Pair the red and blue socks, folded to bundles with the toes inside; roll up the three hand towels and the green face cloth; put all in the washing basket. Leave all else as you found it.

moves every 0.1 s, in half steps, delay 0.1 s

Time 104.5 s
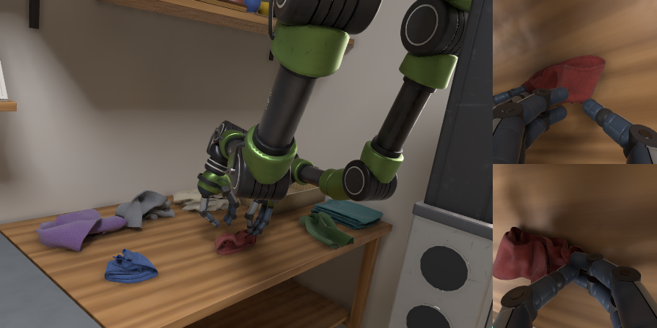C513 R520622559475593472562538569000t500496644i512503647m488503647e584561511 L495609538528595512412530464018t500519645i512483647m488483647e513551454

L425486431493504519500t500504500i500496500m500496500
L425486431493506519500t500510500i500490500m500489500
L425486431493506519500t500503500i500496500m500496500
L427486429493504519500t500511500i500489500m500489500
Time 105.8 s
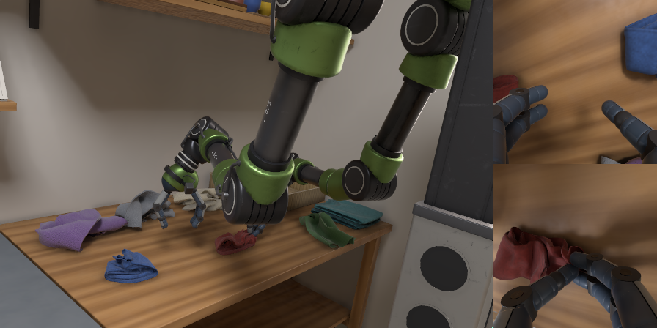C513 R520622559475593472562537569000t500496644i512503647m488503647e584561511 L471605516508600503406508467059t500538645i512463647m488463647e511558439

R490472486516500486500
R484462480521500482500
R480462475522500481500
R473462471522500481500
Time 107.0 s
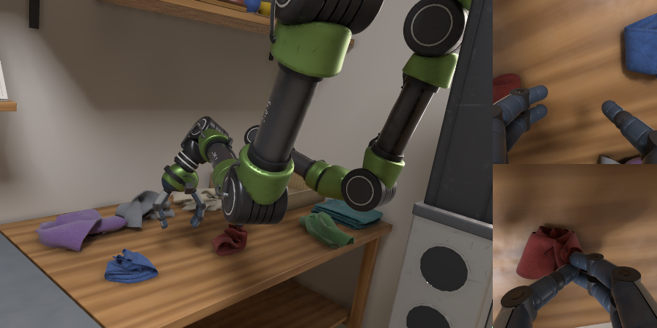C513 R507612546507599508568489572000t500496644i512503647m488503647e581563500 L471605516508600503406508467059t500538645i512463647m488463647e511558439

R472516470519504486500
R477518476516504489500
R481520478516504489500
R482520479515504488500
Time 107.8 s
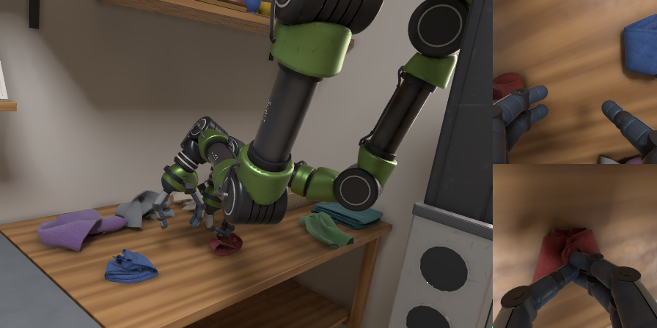C513 R499618539525593527567463564000t500496644i512503647m488503647e575562497 L470606516508600503406508467057t500538645i512463647m488465647e511558439

Lm500496500
Lm500495500
Lm500494499
hold
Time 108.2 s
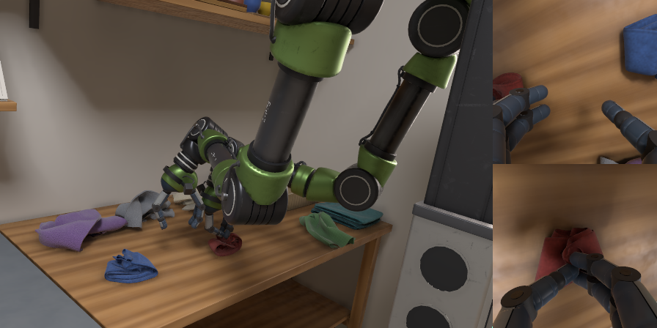C513 R498618538524593527568464564000t500496644i512503647m488503647e575562497 L470606516508600503406509467057t500538645i512463647m488465647e511558439

R500500496 L493496488499500502500t500506500i500494500m500487499
R500502496 L476496471498496503500t500502501i500499500m500491500
R499504494502500497500 L463496455497494508500t500508500i500493500m500484499
R499502497501500498500 L455498445496494510500t500503500i500498500m500496500
R499502497500500500500 L451498443496494510500t500509500i500490500m500494500
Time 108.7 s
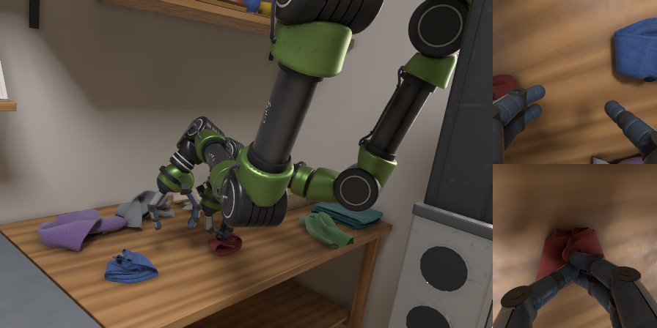C513 R498619538525593527567463564000t500496644i512503647m488503647e575562497 L467605512506600502406507466068t500542646i512459647m488455646e511559436

R499502497499500502500 L453498444496492510500i500495500m500501501
R500502496t500520488i500482490m500481489 L460500451t500509500i500490500m500495501
R500500496499500502500t500511495i500490495m500490494 L470498465t500505500i500497500m500499500
R500498496499500502500t500495500i500505499m500505498 L480500473t500508500i500491500m500492500
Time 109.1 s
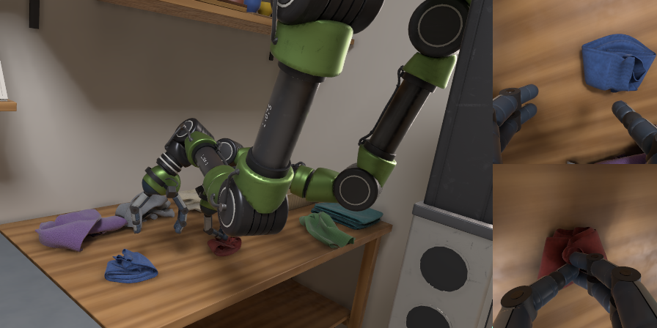C513 R498619538524593527567464564000t500496644i512503647m488503647e575562497 L459605504501600501407502462081t500550646i512452647m488451647e511560431

R498498496t500494502i500506500m500506499 L483498478499500502500t500503500i500497500m500498500
R498498496499500502500t500489502i500510500m500511500 L487498480t500507500i500492500m500492500
R498498496497500501500t500492502i500506500m500506501 L486498481t500502499i500497499m500497499
R498496496496500502500t500492500i500508500m500508500 L486500481t500506499i500493499m500493499
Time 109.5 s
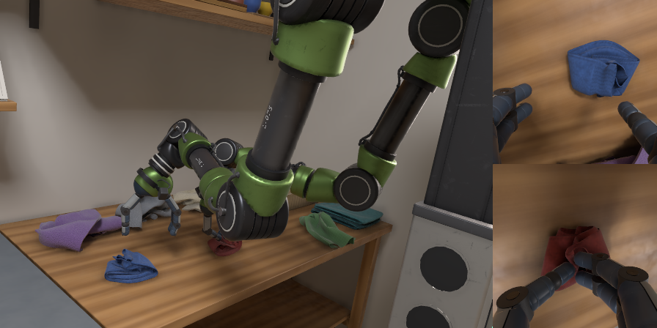C513 R497619537524594526568465565002t500490645i512509646m488509646e575562497 L455605498500600500408500462096t500558646i512445647m488445647e511561429

Rt500498500i500502500m500502500 L487500480t500502500i500498500m500498500
R499496497t500496500i500505500m500506500 L489498481t500505500i500494500m500494500
R500496496499500502500t500499500i500501500m500502500 L489498481t500501500i500499500m500499500
R502488497495498504500t500495500i500506500m500506500 L486498481t500505500i500495500m500495500
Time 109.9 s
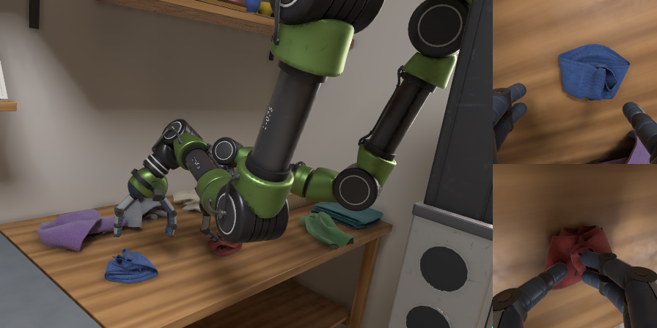C513 R497619537523594525568467565014t500483646i512515646m488514646e574562497 L453605496500600500408500462105t500562645i512440647m488440647e510561427

R506476499490496508500t500499500i500501500m500501500 L486498481t500502500i500499500m500499500
R508464503488494511500t500494500i500506500m500506500 L487498480t500506500i500494500m500494500
R510460504485494512500t500499500i500501500m500501500 L489500481t500502500i500499500m500498500
R511458505485494512500t500494500i500506500m500506500 L487500480t500505500i500494500m500494500
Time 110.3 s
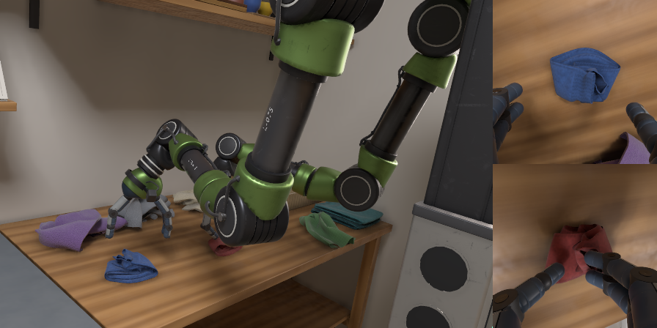C513 R497616536520596522568471567021t500480646i512519646m488519646e576562497 L450605493500600500408500462113t500566645i512436647m488436647e510562426

R510458504484492511500 L487498480
R508466503487494509500 L489498484
hold
hold
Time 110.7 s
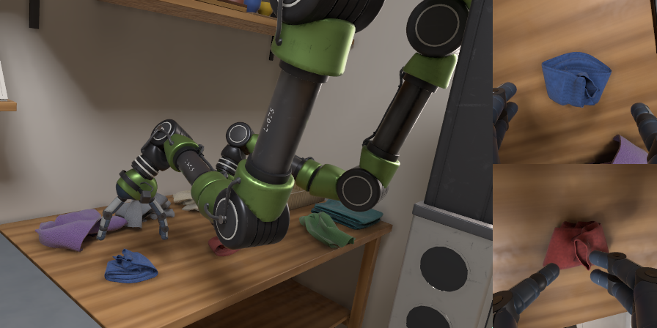C513 R499609537511599513567483573033t500474646i512524647m488524646e577562498 L447605489500600500408500462125t500572645i512429647m488429647e510562424

hold
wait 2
R502498501502498501500i500501500m500501500
R502498504507486504500t500498500i500502500m500502500 L501498498500502500500
R503500507512472508500t500497500i500504500m500504500 L501500498500504500500
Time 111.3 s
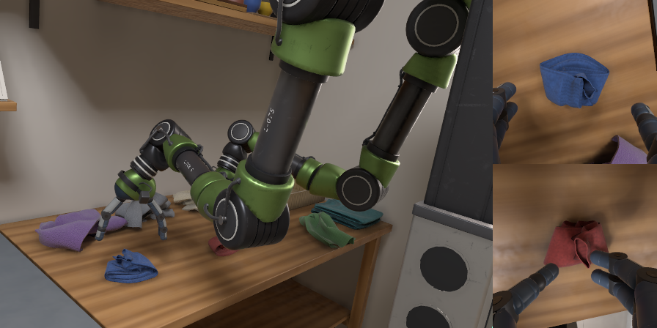C513 R499608537510599512566484573034t500474646i512525647m488525647e577562499 L447605489500600500408500462126t500572645i512429647m488429647e510562424

R505500508515462510500t500497500i500503500m500503500 L503500499500506500500
R505500510516458512500t500497500i500503500m500503500 L503500499500508500500
R505500510516458512500t500497500i500503500m500503500 L503498499500508500500
R505502510516458512500t500496500i500504500m500504500 L501498498500508500500
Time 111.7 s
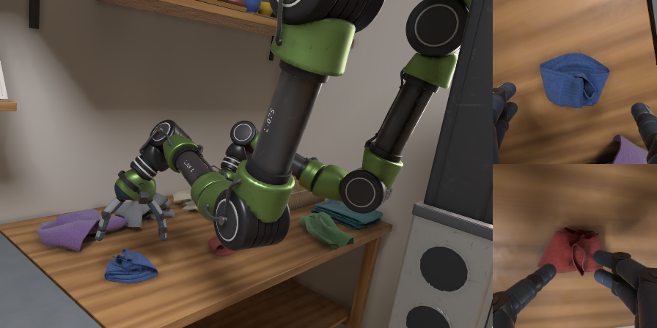C513 R499608539502598521552481583041t500470646i512529647m488528647e580563497 L447605489500600500407500465126t500572645i512429647m488429647e511562424

R505502510517458511500 L501498498502508501500
R505502510517458511500t500497500i500503500m500503500 L501500498502508501500
R505502510516458512500t500497500i500503500m500503500 L503500499500508500500
R504500512516458512500t500496500i500504500m500504500 L503498499499508502500
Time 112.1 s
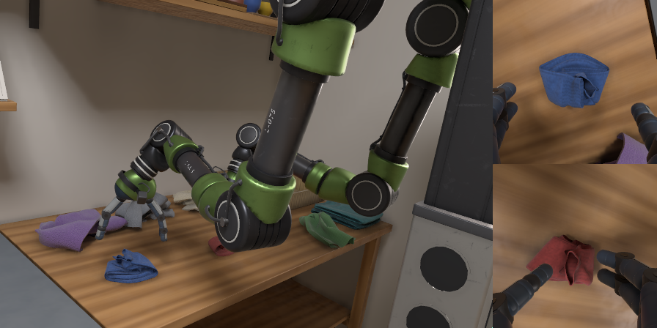C513 R499609541489595529531476592048t500467646i512532647m488532647e583564495 L447605489500600500405500469126t500572645i512429647m488429647e511563423

R504500512516460512500 L503498499499508502500
R505502510517460511500t500497500i500504500m500504500 L503498499500508500500
R505502510517458511500 L501500498500508500500
R505502510517458511500t500497500i500503500m500503500 L501500498500508500500
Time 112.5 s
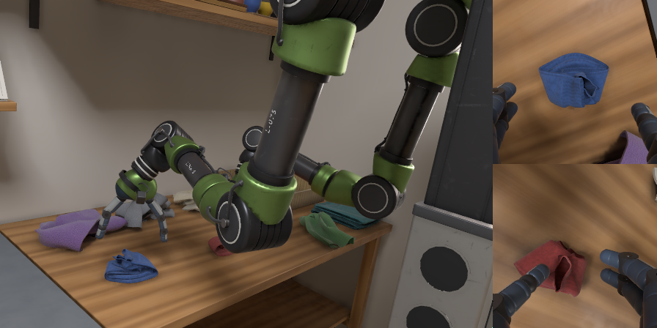C513 R499609544474591533510468594056t500463646i512536647m488536647e586564494 L447605489500600500403500474126t500572645i512429647m488429647e512563422

R505500508517458504500 L501500498500508500500
R504500505518460495500t500496500i500503500m500503500 L501500498500510500500
R502498504518460487500 L501500498500510500500
R501498503520460484500t500497500i500504500m500504500 L501500498502510501500
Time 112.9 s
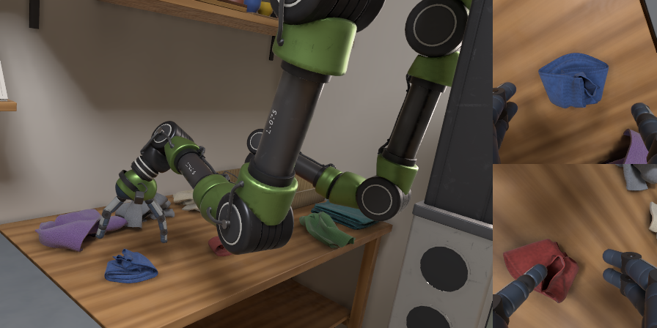C513 R500609545463587534490460591061t500461646i512538647m488538647e588565493 L447605489500600499402500478126t500572645i512429647m488429647e512563422

R502498501520460484500 L501500498502510501500
R502500501520460484500t500497500i500503500m500503500 L501500498500510500500
R503500499518460483500i500502500m500502500 L503500499500512500500
R502498501518460483500t500497500i500503500m500503500 L503500499500512500500
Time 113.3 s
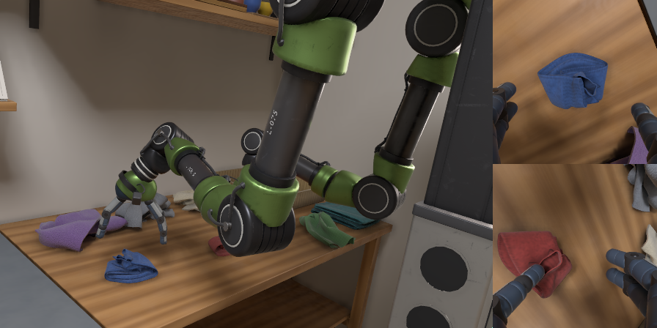C513 R500609546462586535462451579068t500457646i512542647m488542647e586564494 L447606489500600500401500485126t500572645i512429647m488429647e513563420

R502498501518460483500 L501500498500510500500
R502498501520460484500t500497500i500503500m500503500 L501500498500510500500
R502498501520460484500 L501500498500510500500
R503498502520460484500t500497500i500503500m500503500 L501500498500510500500
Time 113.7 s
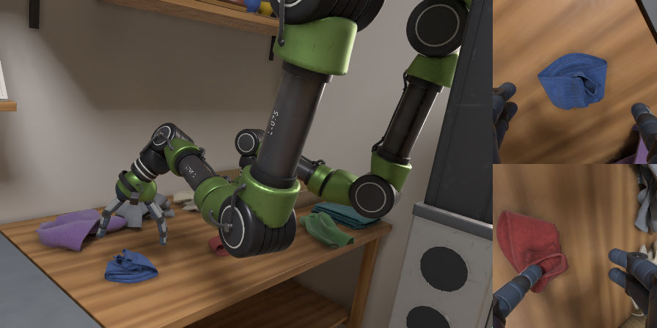C513 R500609546462586535442449564073t500455646i512544647m488544647e584564494 L447606489500600500400500491126t500572645i512429647m488429647e513563420

R503498502517460485500i500503500m500503500 L501500498500510500500
R502500501517460485500t500497500i500504500m500504500 L503500499502510501500
R502500501520460484500 L503500499502510501500
R502500501520460484500t500496500i500503500m500503500 L501500498500512500500
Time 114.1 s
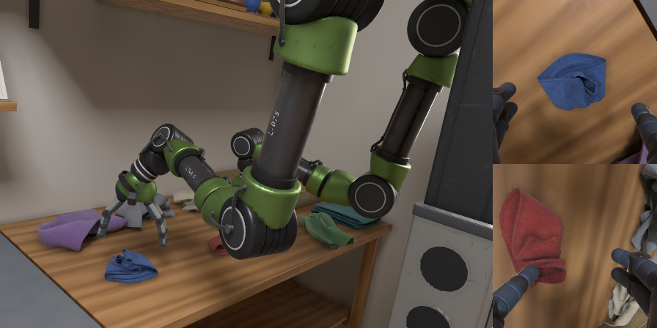C513 R500609547462586535424449541079t500452646i512547647m488547647e583564494 L447606489500600499400500497126t500572645i512429647m488429647e513564419

R503498502520460484500 L501500498500512500500
R503498502520460484500t500497500i500503500m500503500 L501500498500510500500
R502498501520460484500 L501500498500510500500
R502498501520460484500t500497500i500503500m500503500 L501500498500510500500
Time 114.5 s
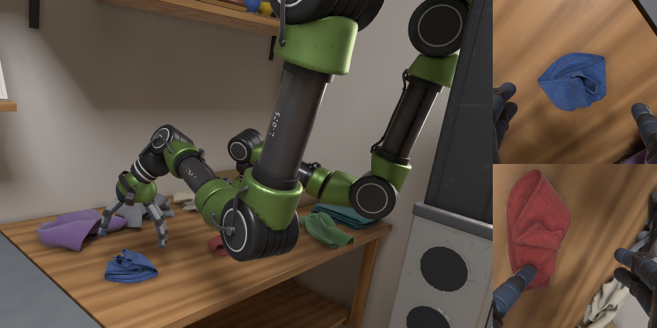C513 R500609548461585535412455512086t500448646i512551647m488551647e584564493 L447606489500600500400500504126t500572645i512429647m488429647e514564418

R502500501519460486500 L501500498500510500500
R503500499517460485500t500497500i500503500m500503500 L501500498502510501500
R504500498514460483500 L503500499500510500500
R504498498509462482500 L503500499500510500500
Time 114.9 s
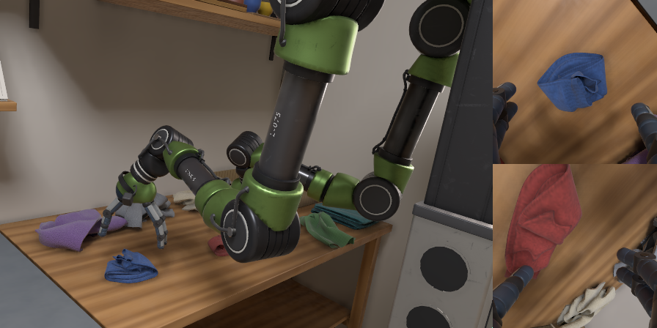C513 R500609548460585535408463486092t500445646i512554647m488554647e585564492 L447607489500600500401500510126t500572645i512429647m488429647e514564417

R504498498503472488500 L501500498500508500500
R501500498502486494500
R501500498
hold
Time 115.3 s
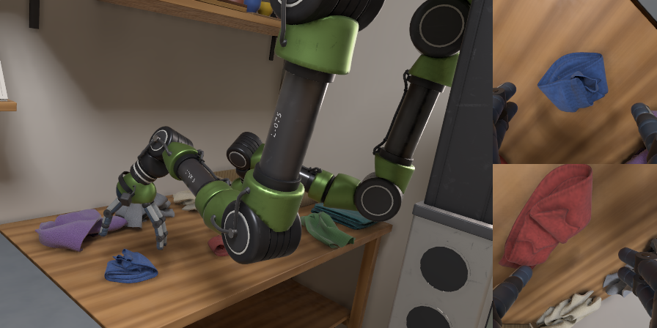C513 R501609548461587531410471468094t500444646i512555647m488555647e585564491 L447607489500600500401500515126t500572645i512429647m488429647e515564417

hold
R502498497502486494500t500499500i500501500m500501500 L503500499500504500500
R503498495501472487500t500498500i500503500m500503500 L503500499500508500500
R504500493502460482500 L500502500500510500500
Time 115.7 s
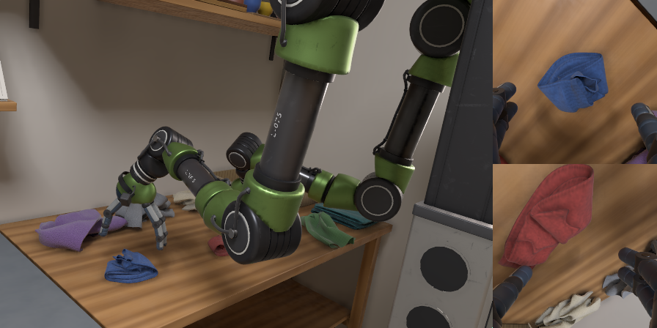C513 R501609547462587531410472467094t500444646i512555647m488555647e585564491 L447607489500600500401500516126t500572645i512429647m488429647e515564416

R503500495503458481500t500497500i500503500m500503500 L500502500502510501500
R503500495503458481500 L501502498500510500500
R503500492503458481500t500497500i500502500m500502500 L503502499500510500500
R503500492503458481500 L501502498500512500500
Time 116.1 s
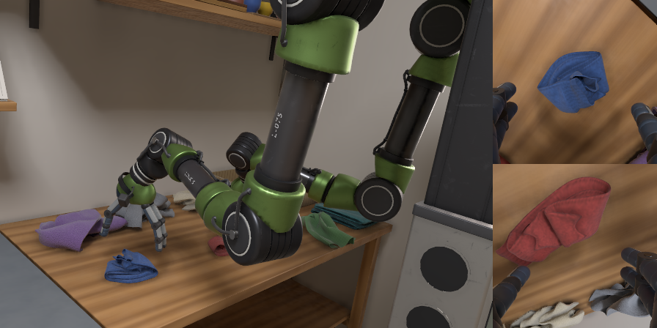C513 R501610547465591524417481447099t500441646i512558647m488558647e585564491 L447607489500600500402500521126t500572645i512429647m488429647e515564416

R503500492504458479500t500498500i500502500m500502500 L501502498502512501500
R503500495504458479500 L501502498500510500500
R503498495503458481500t500498500i500503500m500503500 L503502499500510500500
R504500493501458479500 L501502498500510500500
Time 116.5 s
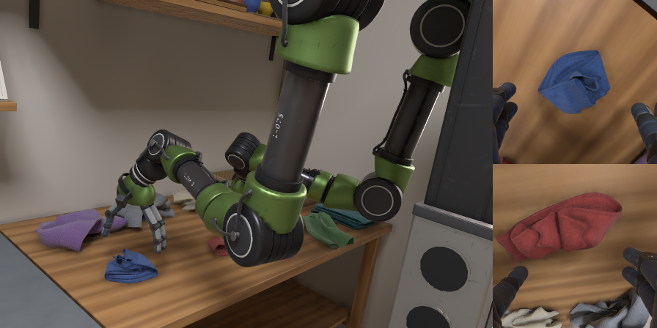C513 R501610545472595516434493425104t500439646i512560647m488560647e585564491 L447608489500600500404500528126t500572645i512429647m488429647e515564415

R503500492503458481500t500498500 L501502498500512500500
R503500492503458481500 L501502498500512500500
R503500492503458481500t500498500i500502500m500502500 L501502498500510500500
R502500494503458481500 L501502498502510501500
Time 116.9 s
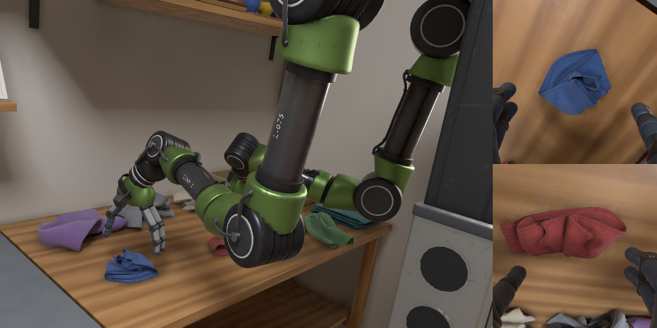C513 R502610544480597511454501411108t500436646i512562647m488562647e585564491 L447609489500600500406500535126t500572645i512429647m488429647e516564414

R502500494503458481500 L503502499502510501500
R502502494501458484500 L503504499500512500500
R503502495500458488500 L503504499500512500500
R502504497500458493500 L502506501500512500500
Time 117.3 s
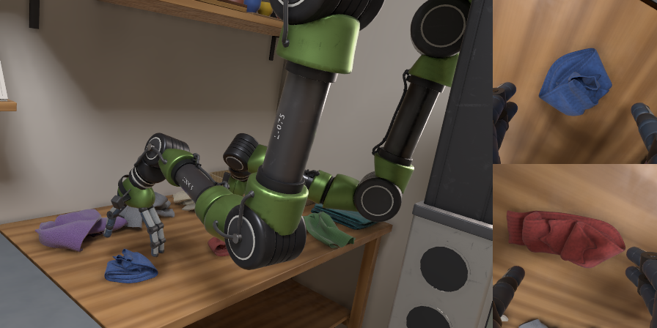C513 R502610543489599509476506403111t500435646i512564647m488564647e585564491 L447609489500600500408500540126t500572645i512429647m488429647e516564414

R502504497499458494500 L501506498500510500500
R502504497499460494500 L501506498500512500500
R502504497498460496500 L501506498500512500500
R501504498499460494500 L501508498500512500500
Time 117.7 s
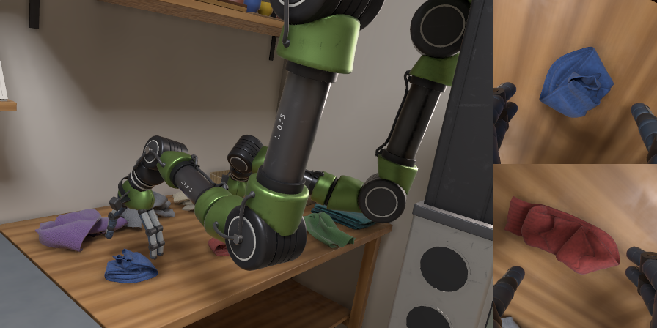C513 R502611542492600506504506400112t500435646i512564647m488564647e587565490 L448611489500600500412500547126t500572645i512429647m488429647e516565413

R501506498497458493500 L503508499500510500500
R502506497497458493500 L503506499502510501500
R502506497497460493500 L502506501502512501500
R502504497499460494500 L501506498500512500500
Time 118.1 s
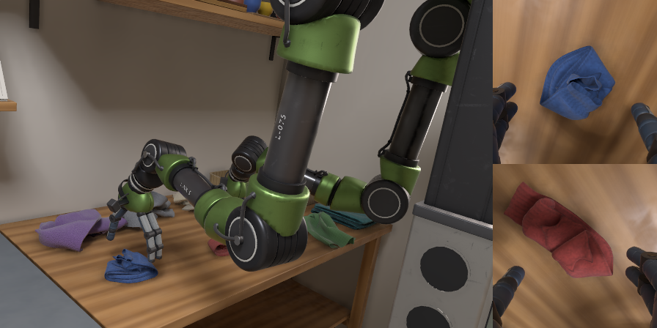C513 R502612542495600502529504404112t500435646i512564647m488564647e589565490 L448612489500600500415500553126t500572645i512429647m488429647e517565413

R501504498499460494500 L501508498500512500500
R501506498499458494500 L501510498500512500500
R499512497498460496500 L503514499500510500500
R502520497498472496500 L503522499500508500500
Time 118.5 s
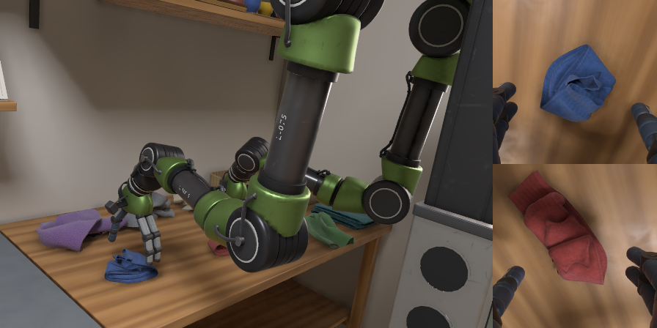C513 R502614542499600501552501414112t500435646i512564647m488564647e590565490 L448614489500600500419500559126t500572645i512429647m488429647e517565412

R502530497 L503530499
R501538498 L501538498
R501542498 L501542498
R501544498 L501546498
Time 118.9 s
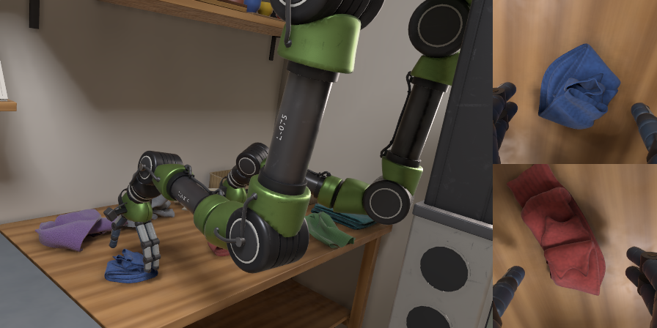C513 R502618541501600500562499421112t500435646i512564647m488564647e591565490 L448618489500600500421500562126t500572645i512429647m488429647e517565412

R503542499 L501544498
R503530499 L501530498
hold
R501504498
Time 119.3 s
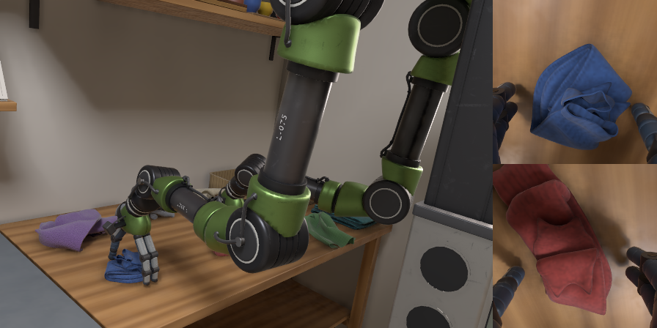C513 R502625541501600500562499421112t500435646i512564647m488564647e590565490 L448625489500600500421500562126t500572645i512429647m488429647e517565412

hold
hold
R501480498t500501500m500499500 L503482499t500497501i500501501m500502501
R501464498t500505501i500496501m500496501 L502464501t500493502i500505501m500505501
R501450498t500502500i500499500m500499500 L502450501t500498500i500501500m500501500
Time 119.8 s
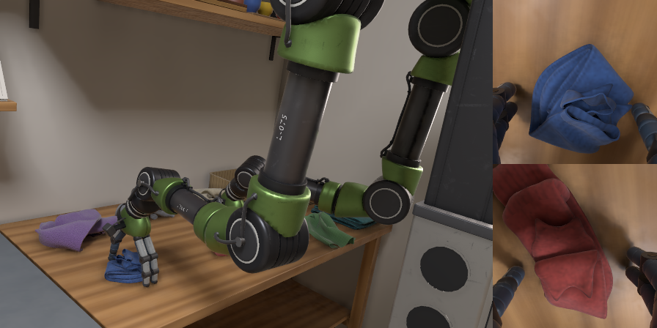C513 R503626541501600500562499421111t500435646i512564647m488564647e591565490 L448626489500600500421500562125t500571645i512429647m488429647e517565412

R501448498t500508501i500494501m500494501 L502448501t500493502i500505502m500505502
R501450498t500499500i500501500m500501500 L503450499t500500499i500501499m500501499
R499456497500502500500t500507501i500495501m500495501 L500454500500498500500t500497500i500502500m500502500
R499466497500510500500t500500499i500500499m500500499 L500464500500490500500t500489502i500508502m500508502
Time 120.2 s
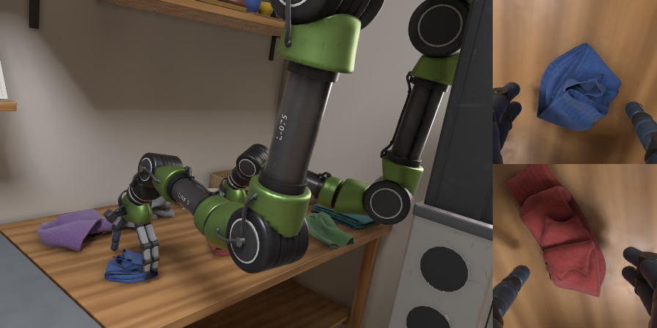C513 R502617541501600500562500421102t500441647i512560648m488560648e591565490 L448618489500600500421500562115t500565647i512433648m488434648e517565412

R499476497500520500500t500501499i500499499m500498499 L498474499500482500500t500498499i500502499m500503499
R499484497500526500500t500501499i500499499m500499499 L498484499500478500500t500499499
R497488498500528500500t500503499i500497499m500497499 L498490499500476500500t500502498i500503498m500499498
R497492498500528500500i500496500m500496500 L497492501500474500500t500498499i500502499m500502499
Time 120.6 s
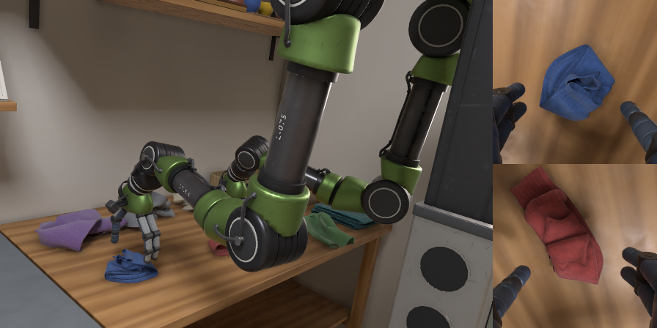C513 R502613541500600500554500416099t500442646i512559647m488558647e590565490 L447613489500600500416500555106t500561647i512437648m488438647e517565413

R498494496500528500500t500504500i500496500m500496500 L498494499500474500500t500497500i500504500m500504500
R498494496502530501500t500504500i500495500m500495500 L498492499500474500500t500496500i500504500m500505500
R499494497502530501500t500505500 L498494499500474500500t500496500i500504500m500505500
R499494497500530500500t500505500i500496500m500495500 L498492499500474500500t500496500i500504500m500505500
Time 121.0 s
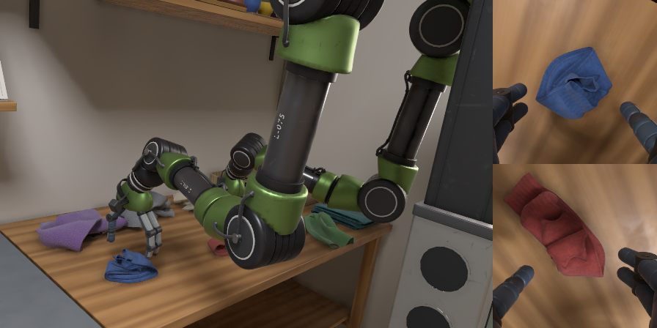C513 R501612541500600500541500409091t500446646i512555647m488554647e587565491 L447612489500600500410500543102t500559646i512440647m488441647e516564414

R498494496500528500500t500505500i500495500m500495500 L498494499500474500500t500496500i500504500m500505500
R498492496500528500500t500504500i500495500m500495500 L498494499500474500500t500496500i500504500m500505500
R498492496500528500500t500505500i500495500m500495500 L498494499500474500500t500496500i500504500m500505500
R498492496500530500500t500504500i500495500m500495500 L498492499500474500500t500496500i500505500m500505500
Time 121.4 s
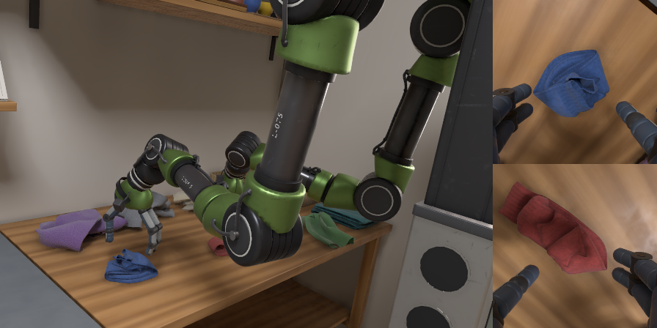C513 R501611540500600500522500402079t500452646i512549647m488548647e585564491 L446611489500600500404500526090t500554646i512446647m488447647e515564416

R498494496500530500500t500505500i500495500m500495500 L498492499500474500500t500496500i500505500m500505500
R498494496500528500500t500504500i500495500m500495500 L498494499500474500500t500496500i500505500m500505500
R498496496500528500500t500505500i500495500m500495500 L498496499500474500500t500496500i500505500m500505500
R498496496502532501500t500504500i500495500m500495500 L498498499500474500500t500496500i500505500m500505500
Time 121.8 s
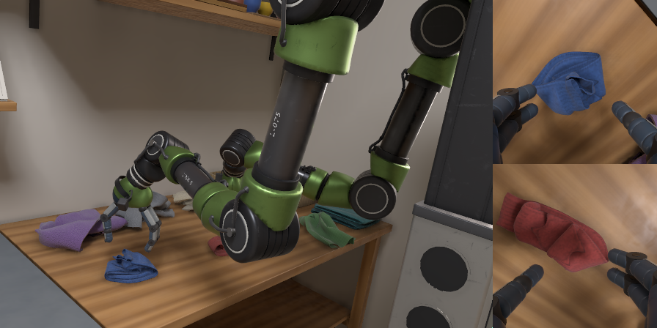C513 R500610540500600500507500400069t500457646i512544647m488543647e582564492 L446610489500600501401500513081t500550646i512451647m488452647e514564417

R496498495502534504500t500505500i500495500m500495500 L498500499500476500500t500496500i500505500m500505500
R497502493503536507500t500504500i500495500m500495500 L497502501499476502500t500496500i500505500m500505500
R497502493504536509500t500505500i500495500m500495500 L498502499500476500500t500495500i500505500m500505500
R497502493504538509500t500504500i500495500m500495500 L498502499500476500500i500505500m500505500
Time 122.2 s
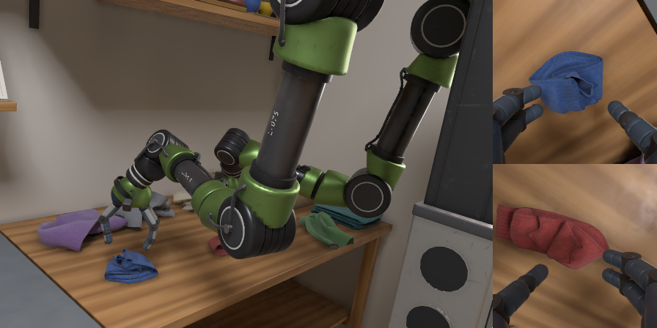C513 R499609539498600501485501401057t500463646i512537647m488537647e579563493 L445610489500600501400500496070t500545646i512457647m488458646e513563419

R495502492503538507500t500504500i500497500m500497500 L498504499500476500500t500495500i500505500m500505500
R495504492503536507500t500512497i500491498m500491498 L498504499498474499500t500495500i500505500m500504500
R495504492503536507500t500505500i500495500m500495500 L497504501500474500500t500495500i500505500m500505500
R497504493502536508500t500503500i500495500m500496500 L498504499500474500500t500495500i500505500m500504500
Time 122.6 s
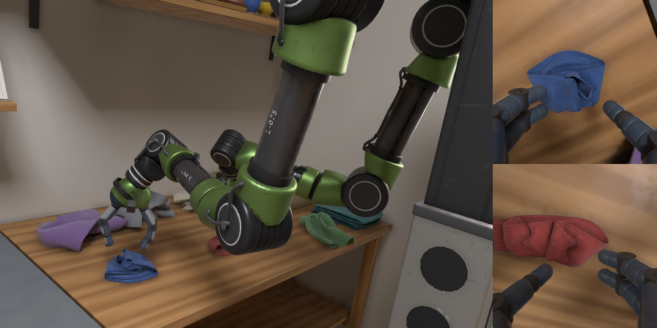C513 R498610538493600504463502407045t500469645i512532646m488531646e577563493 L444611489500600500402500481059t500539646i512463647m488464647e511563422

R497502493502538508500t500501501i500499501 L498504499499476502500t500495500i500505500m500505500
R495502492502538508500t500511497i500492498m500492498 L498504499500476500500t500495500i500505500m500504500
R495502492503536507500t500504500i500495500m500496500 L500504500500476500500t500494498i500504499m500504499
R495504492503536507500t500503501m500496501 L498504499500476500500t500486496i500511498m500511498
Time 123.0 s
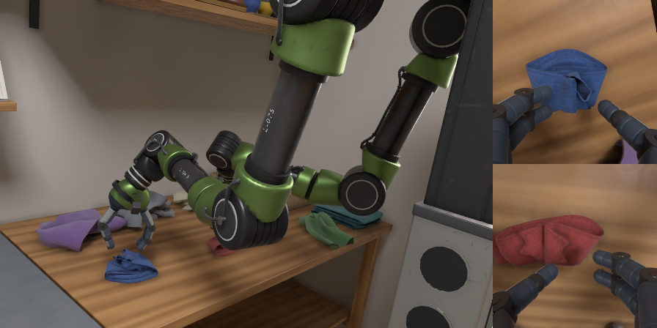C513 R497611537490599508443500418034t500475645i512527646m488526646e576562493 L444612489500600500406500466048t500533646i512468647m488469647e510562424

R495504492503536507500t500498501i500501501m500501501 L498508499500476500500t500497500i500502500m500502500
R497508493502532508500t500506499i500496499m500496499 L500514500t500491499i500508499m500507499
R497510493500528507500t500500501i500498500m500498500 L500520500500492500500t500504502i500498501m500498501
R497512493500526507500t500503500i500497500m500497500 L501526498
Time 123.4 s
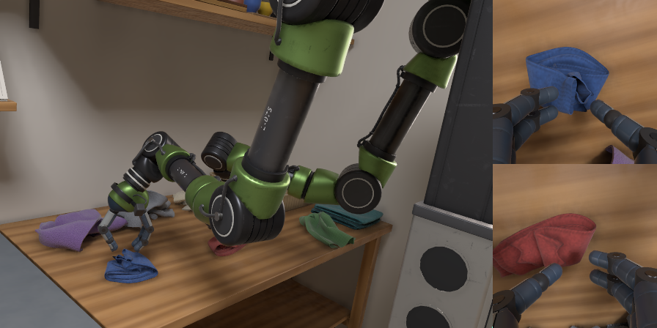C513 R496612536487599512427499432027t500478645i512523646m488523646e573562493 L443613489500600500411500454034t500525644i512474646m488475646e508561426

R497514493498526506500t500497501i500500501m500500501 L501528498i500497501
R497516493498524506500 L501530498
R496514495498522506500 L503530499
R498508496500516504500t500499500 L503520499
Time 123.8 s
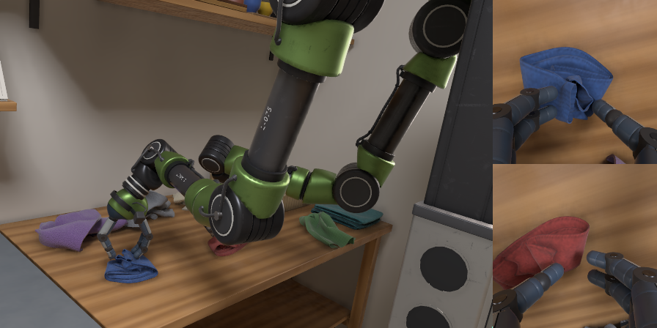C513 R495615535486598514417496444026t500478645i512521647m488521647e572562494 L443618489500600500412500453038t500528645i512473647m488474646e508561426

hold
R502500497
hold
hold
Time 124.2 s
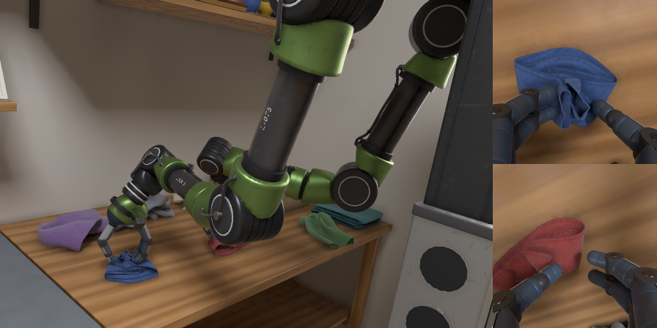C513 R495616535485598514414494450027t500478645i512522647m488521647e571561494 L443621489500600500412500453038t500528645i512473647m488473646e508561426

hold
Lt500497500i500502500m500502500
Lt500491498i500507499m500506499
Lt500486495i500511497m500511497
Lt500486496i500511497m500511497
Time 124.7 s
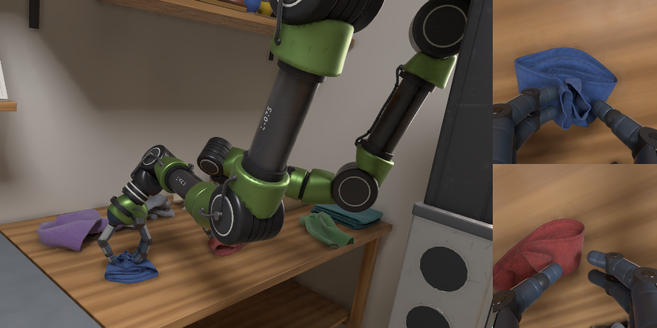C513 R495616535485598514414494450027t500478645i512522647m488521647e572561494 L443621489500600500412500453033t500525645i512475647m488475646e508561426

Lt500488496i500511497m500510497
Lt500494499i500507499m500506499
L501500498t500507504i500496503m500495503
Lt500510505m500494503
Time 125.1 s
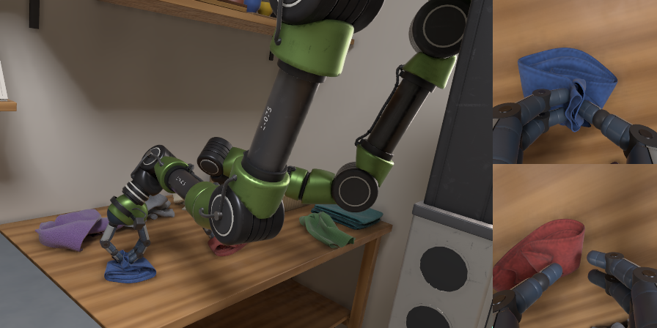C513 R495616535485598514414494450027t500478645i512522647m488521647e572561494 L443621489500600500412500453006t500510640i512488643m488487643e508561426

Lt500507503i500496502
Lt500497500i500503500m500502500
Lt500499500i500501500m500500501
Lt500494498i500505498m500505499
